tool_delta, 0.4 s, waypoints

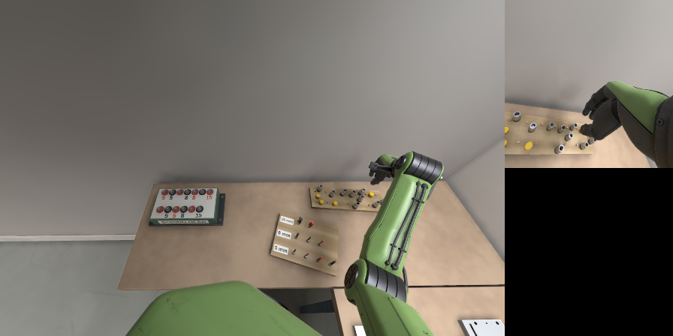R 418 558 380, 1 100 3, 43 -3 90, 18, tips 15 31 125, 24 63 126, 6 64 125, -10 40 66. Base. Head 32 53. Camera 750, 0 80 60, 100 0 0

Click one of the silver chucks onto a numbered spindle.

R400535557500499527501t500500500i500500500m500500500r500500500 B500500500
